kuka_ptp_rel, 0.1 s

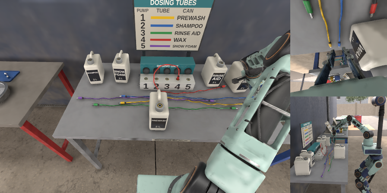R joints 39 51 10 78 -58 36 -95, 572 -487 874, 15 -58 -80, 97 25 0, 30. Torso joints 316. Base. Camera -2 137 1450, 66 2 -75, 3 -100 0

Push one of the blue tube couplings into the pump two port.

PTP_REL {A1 0.13, A2 0.60, A3 -0.21, A4 -0.25, A5 -0.24, A6 -0.70, A7 0.19}
